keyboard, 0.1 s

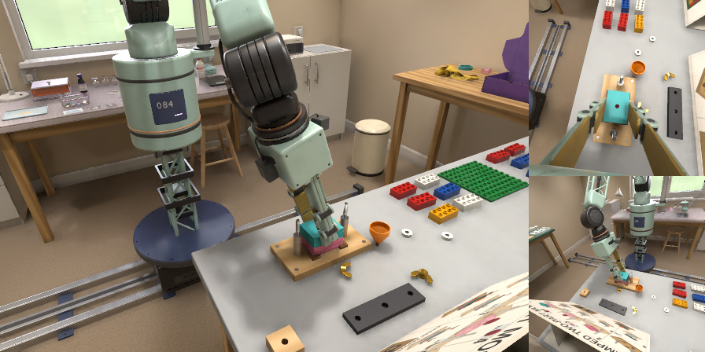R 94 428 549, 30 94 16, 45 0 -89, 52. Camera 500, -2 49 87, 100 3 0

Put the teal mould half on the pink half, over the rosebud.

> d1 z14
